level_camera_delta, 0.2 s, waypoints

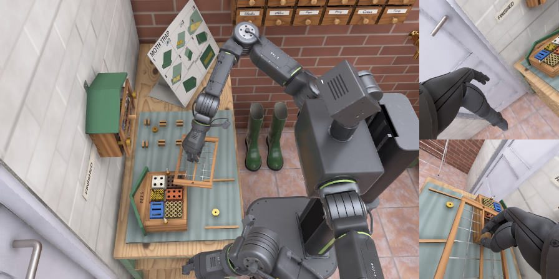R -39 997 604, 1 100 -2, -52 -2 -86, 6, tips 13 28 104, 20 47 105, 5 48 105, -8 36 47, -19 35 43. L 2 814 187, 0 100 0, 100 0 4, 81, tips 13 11 103, 20 -89 104, 6 -90 105, -8 -34 56, -18 -33 50. Base. Camera 1953, 1 83 56, 100 -1 0

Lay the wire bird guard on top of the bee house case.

R455496446501497501494t500508497i498496498m500495498r500500500l500500501 L500500500t500500500i500500500m500500500r500500501l501500500 B500500500
